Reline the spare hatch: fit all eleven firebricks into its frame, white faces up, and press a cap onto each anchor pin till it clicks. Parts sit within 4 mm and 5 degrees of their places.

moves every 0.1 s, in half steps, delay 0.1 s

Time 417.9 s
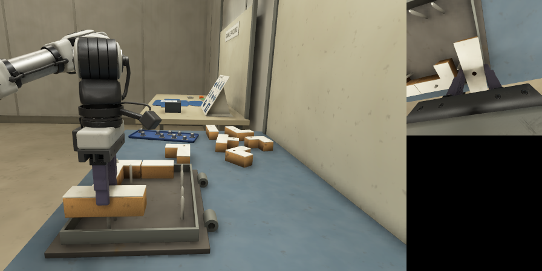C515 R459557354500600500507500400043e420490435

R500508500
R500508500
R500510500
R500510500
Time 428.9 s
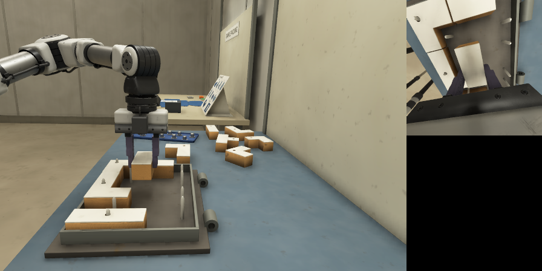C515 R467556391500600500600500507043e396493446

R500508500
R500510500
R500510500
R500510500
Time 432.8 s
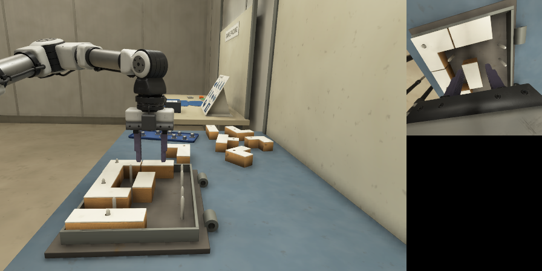C515 R471556410500600500600500506061e388496448

R519498620500500500540
R519500620e493520505
R519502618503502499500
R519504618
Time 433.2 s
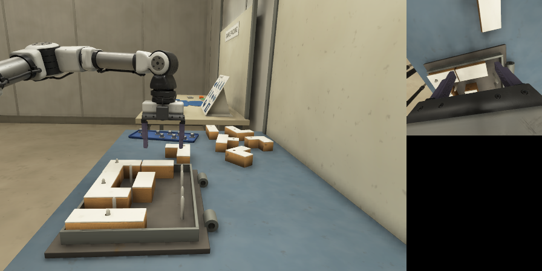C515 R475556436500600499600500506098e386499449

R519506618
R519510615
R518510604502502501500
R515508588
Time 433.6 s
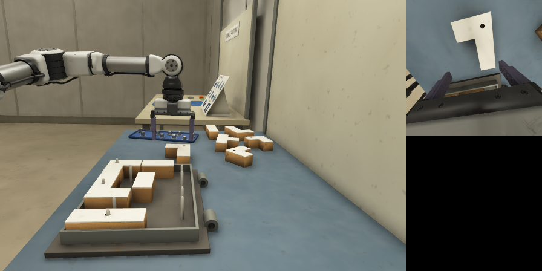C515 R479557463500600499600500505108e390502449

R511508563
R508506543
R506504522
hold
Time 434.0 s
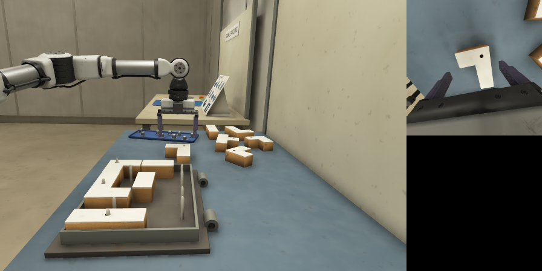C515 R481558473500600500600500505108e394504449

R500500500
hold
hold
hold
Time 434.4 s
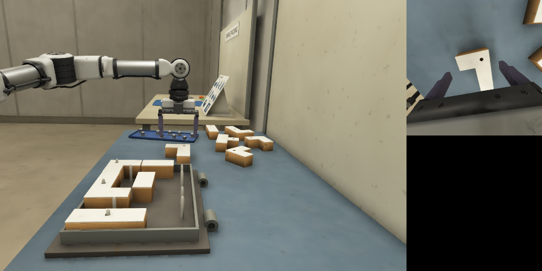C515 R481558473500600500600500505108e394504449

R501514498
R499530497
R498542499
R498544499
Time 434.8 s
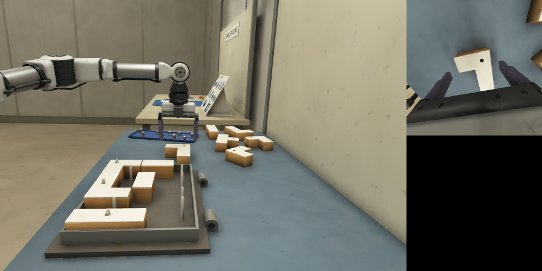C515 R481565473500600500600500505108e394506449

R498538499
R500528500500500500460
R500518500500500500460
R500510500500500500460
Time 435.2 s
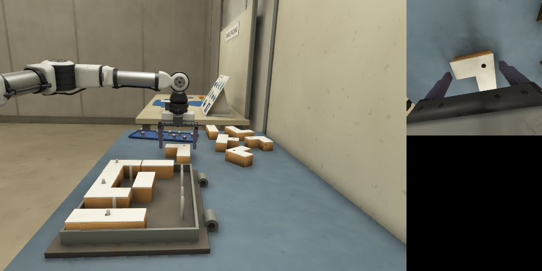C515 R481570473500600500600500505108e394509450

hold
R500500500500500500460
R500500500500500500490
R500500500500500500490
R500500500500500500490
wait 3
R500478500
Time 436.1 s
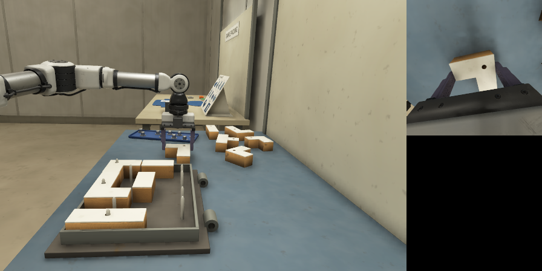C515 R481570473500600500600500505088e394510450

R500452500
R500420500
R500404496501504498500
R503418470498524499500
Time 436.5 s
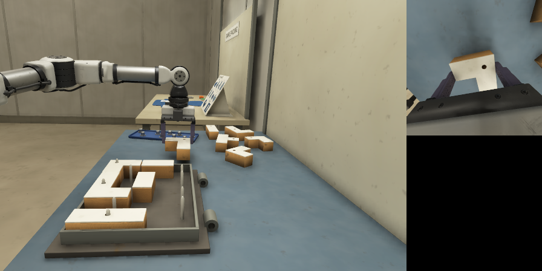C515 R481559472500600500600500504088e393502449

R506446444498546499500
R507474424500560500500
R507488417500566500500e496504503
R509498414500570500500e501510503
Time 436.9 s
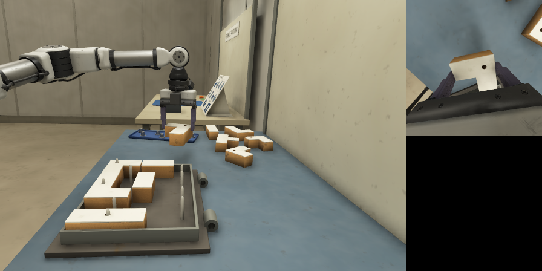C515 R482549460500600501595500470088e392499448

R509500414498570499500
R509502414497570501500
R507502413497570501500
R507504413498568499500
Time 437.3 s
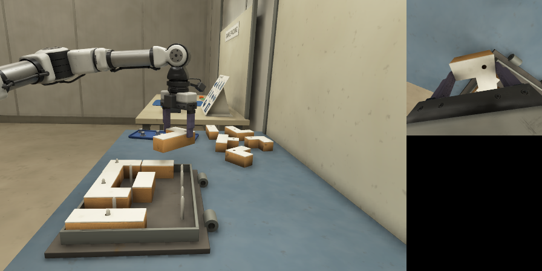C515 R483550440500600501563500422088e394501448

R508504415498568499500
R508504420499562502500
R506504430499556502500
R506504448498542499500
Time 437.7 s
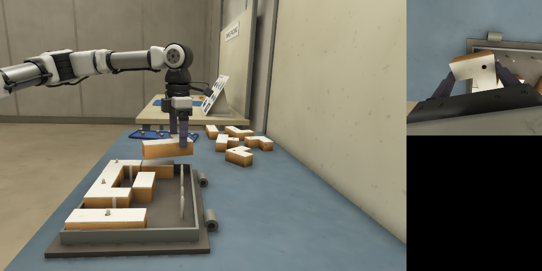C515 R485551424500600501526501403088e398502448

R503502465498528499500
R501500482500514500500
hold
R500496500499500502500
